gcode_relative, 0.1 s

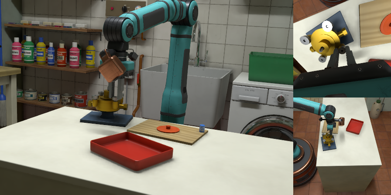R 548 38 103, 0 0 -100, -14 99 0, 21. Camera 1495 763 351, -83 -52 -21, -54 84 6

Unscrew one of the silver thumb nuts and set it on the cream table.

G91 G1 X0.0 Y0.0 Z0.0 A0.0 B0.0 C11.7 S0.0
